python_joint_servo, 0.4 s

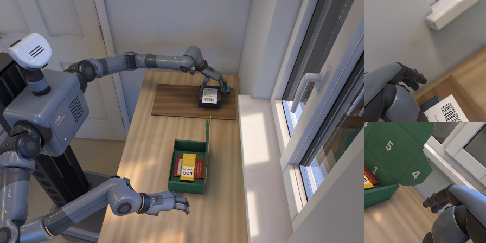R joints 28 70 -24 117 62 -52 20, 621 -235 959, 22 11 -97, 86 45 25, 94, tips 17 -8 123, 29 101 125, 6 102 124, -18 102 121. L joints 31 66 -15 91 58 -68 27, 663 443 953, 7 -7 -99, -99 -13 -6, 96, tips 17 12 122, 29 -106 123, 6 -107 125, -18 -106 121. Torso joints 579. Base. Camera 766 -642 1896, -16 65 -74, 97 24 0
right.servo_j([0.494, 1.217, -0.418, 2.046, 1.073, -0.903, 0.343])
right.gripper.move(0.094)
right.move_thumb(0.017, -0.008, 0.123)
right.move_index(0.029, 0.101, 0.125)
right.move_middle(0.006, 0.102, 0.124)
right.move_ring(-0.018, 0.102, 0.121)
left.servo_j([0.538, 1.148, -0.255, 1.597, 1.007, -1.181, 0.470])
left.gripper.move(0.096)
left.move_thumb(0.017, 0.012, 0.122)
left.move_index(0.029, -0.106, 0.123)
left.move_middle(0.006, -0.107, 0.125)
left.move_ring(-0.018, -0.106, 0.121)
torso.move(0.579)
base.move(0.000, 0.000, 0.000)

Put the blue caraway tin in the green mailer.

right.servo_j([0.495, 1.217, -0.419, 2.046, 1.074, -0.904, 0.342])
right.gripper.move(0.093)
right.move_thumb(0.017, -0.009, 0.124)
left.servo_j([0.753, 1.109, -0.297, 1.116, 1.124, -1.111, 0.098])
left.move_middle(0.006, -0.106, 0.125)
